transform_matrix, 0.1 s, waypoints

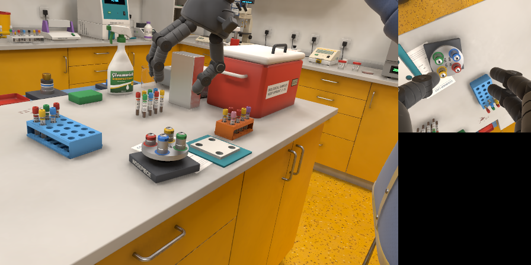R 605 32 231, 32 16 -93, 57 75 33, 80, tips 0 -52 176, 15 50 178, -15 51 178. Base. Camera 298 658 380, 34 -87 -36, -91 -40 10
matrix: -0.753 0.573 0.323 0.605 0.641 0.751 0.159 0.032 -0.152 0.327 -0.933 0.231; gripper: 0.080; thumb: 0.000 -0.052 0.176; index: 0.015 0.050 0.178; middle: -0.015 0.051 0.178
base: 0.000 0.000 0.000

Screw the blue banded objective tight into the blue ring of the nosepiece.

done
